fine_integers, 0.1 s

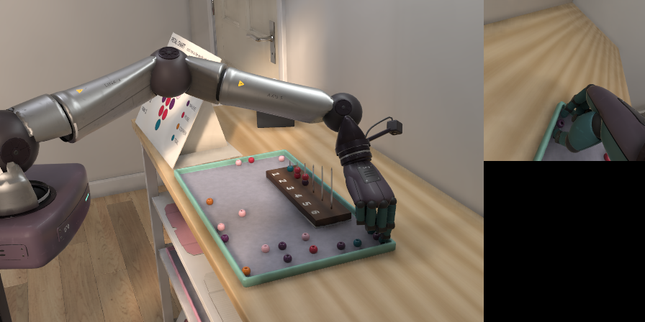R 704 79 21, 0 0 -100, 37 -93 0, 12, tips 15 28 125, 15 66 126, 6 43 74, -10 40 66, -21 39 60. Camera 521 -921 598, -6 92 -39, 100 4 -5
70435,7921,2148,-30831,-5958,-18,1214,1501,2759,12462,1480,6606,12550,650,4342,7414,-965,4024,6624,-2116,3916,5955

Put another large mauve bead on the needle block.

70462,7887,2043,-30834,-5954,-22,989,1506,3054,12464,1521,6285,12546,642,4354,7437,-969,4037,6631,-2095,3908,5928
